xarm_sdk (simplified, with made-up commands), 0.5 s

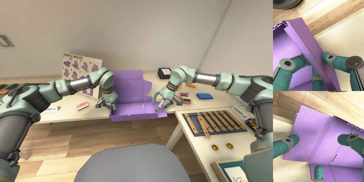R 487 -209 53, 1 29 -96, 12 95 29, 75, tips 0 -46 147, 39 23 147, -39 23 147. L 509 98 43, 0 0 -100, 3 100 0, 3, tips 0 13 145, 5 -6 143, -5 -6 143. Base. Head -7 40. Camera 111 -11 516, 76 -9 -65, -12 -99 0
right.set_servo_cartesian([486.6, -209.3, 53.1, 162.9, -1.6, 173.4])
right.set_gripper_position(447)
right.move_thumb(0.0, -45.6, 146.5)
right.move_index(39.3, 23.0, 146.8)
right.move_middle(-38.9, 22.7, 147.1)
left.set_servo_cartesian([509.3, 97.7, 43.3, 179.7, 0.0, 178.0])
left.set_gripper_position(20)
left.move_thumb(0.0, 13.2, 145.4)
left.move_index(5.2, -5.8, 143.4)
left.move_middle(-5.4, -5.8, 142.9)
base.move(0.0, 0.0, 0.0)
head.move(-7.0, 40.1)

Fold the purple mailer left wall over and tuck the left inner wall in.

right.set_servo_cartesian([486.6, -209.3, 53.2, 162.9, -1.6, 173.4])
right.set_gripper_position(444)
right.move_thumb(0.0, -45.9, 146.5)
right.move_index(39.7, 23.2, 146.8)
right.move_middle(-38.6, 22.4, 147.1)
left.set_servo_cartesian([509.0, 97.4, 43.2, 179.7, 0.1, 178.0])
left.set_gripper_position(71)
left.move_thumb(0.0, 18.4, 145.4)
left.move_index(9.7, -8.4, 143.6)
left.move_middle(-9.7, -8.3, 143.1)
base.move(0.1, 0.0, 0.0)
